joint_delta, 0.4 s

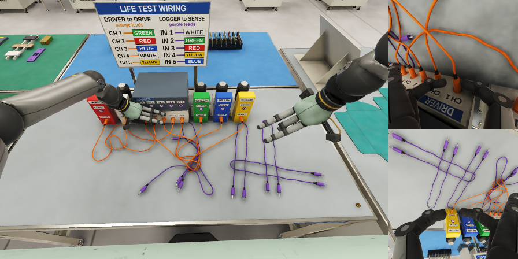R joints 113 73 -106 125 -78 7 38, 455 -316 245, 16 16 -97, -28 95 11, 23, tips 0 -21 128, 23 102 130, 0 20 130, -23 103 129. L joints 75 35 -96 60 -53 16 18, 669 207 38, 14 -43 -89, 18 90 -40, 24, tips 0 23 129, 23 -98 133, 0 -19 131, -23 -98 133. Torso joints 776. Base. Head -2 53. Camera 128 -2 694, 60 -2 -80, -3 -100 0

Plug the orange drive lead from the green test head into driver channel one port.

R501501500503500499502501t500500500i500501499m500500500r500500500 L520572501636487465548499t500499500i500495496m500500500r500496496 B500500500
